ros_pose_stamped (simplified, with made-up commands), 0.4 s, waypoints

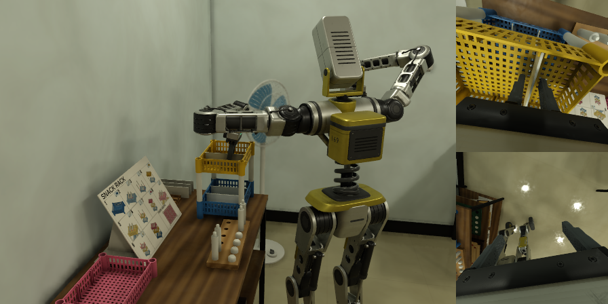R 377 -278 388, 0 0 -100, 0 -100 0, 110. L 318 348 258, 10 17 -98, -86 52 0, 27. Base. Camera -1363 930 867, 90 -31 -32, -32 -95 -1
right_pose: {position: {x: 0.3774, y: -0.2776, z: 0.3884}, orientation: {x: -1.000, y: 0.000, z: 0.000, w: 0.000}}
right_gripper: {position: 0.1100}
left_pose: {position: {x: 0.3177, y: 0.3477, z: 0.2585}, orientation: {x: -0.490, y: 0.866, z: 0.047, w: 0.087}}
left_gripper: {position: 0.0267}
base: {forward: 0.0000, left: 0.0000, turn_left: 0.000}

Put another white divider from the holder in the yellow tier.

right_pose: {position: {x: 0.3774, y: -0.2773, z: 0.3880}, orientation: {x: -1.000, y: 0.000, z: 0.000, w: 0.000}}
left_pose: {position: {x: 0.3177, y: 0.3477, z: 0.2835}, orientation: {x: -0.490, y: 0.866, z: 0.048, w: 0.087}}
